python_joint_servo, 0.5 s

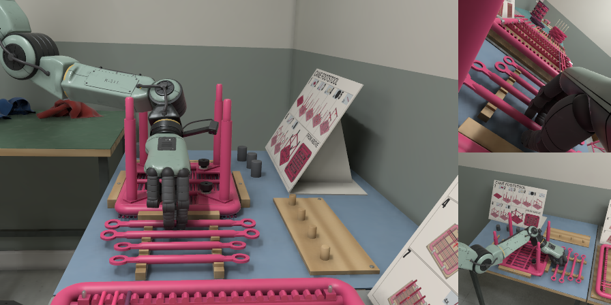R joints 16 33 51 -49 -70 81, 677 -330 27, 2 -21 -98, 8 -97 21, 18, tips 20 38 149, 30 74 150, 8 75 150, -13 49 80. Torso joints 706. Base. Camera 757 -1099 372, 2 96 -27, 100 -1 3
arm.servo_j([0.284, 0.573, 0.890, -0.848, -1.225, 1.407])
arm.gripper.move(0.018)
arm.move_thumb(0.020, 0.038, 0.149)
arm.move_index(0.030, 0.074, 0.150)
arm.move_middle(0.008, 0.075, 0.150)
arm.move_ring(-0.013, 0.049, 0.080)
torso.move(0.706)
base.move(0.000, 0.000, 0.000)

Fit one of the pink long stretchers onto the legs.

arm.gripper.move(0.000)
arm.move_thumb(0.020, 0.044, 0.149)
arm.move_index(0.031, 0.068, 0.150)
arm.move_middle(0.008, 0.070, 0.150)
arm.move_ring(-0.013, 0.048, 0.080)
